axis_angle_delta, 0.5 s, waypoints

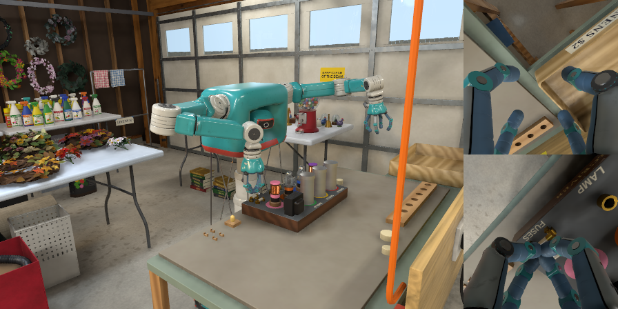R 321 -383 92, 1 0 -100, 100 -4 1, 0, tips 0 -7 118, 8 0 118, 0 4 117, -8 0 118. L 523 340 208, 14 14 -98, -10 99 13, 63, tips 0 38 123, 38 0 123, 0 -38 123, -39 0 123. Base. Camera 995 -1297 546, -62 74 -27, 77 63 -4

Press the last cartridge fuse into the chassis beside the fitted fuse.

right position: 0.0 0.0 -1.8; gripper: 1.8; thumb: 0.0 -0.9 0.5; index: 0.9 0.0 0.6; middle: 0.0 1.2 0.5; ring: -0.9 0.0 0.6
left gripper: 6.4; thumb: 0.0 0.0 0.0; index: -0.1 0.0 0.0; middle: 0.0 -0.1 0.0; ring: 0.0 0.0 0.0
base: 0.0 0.0 0.0
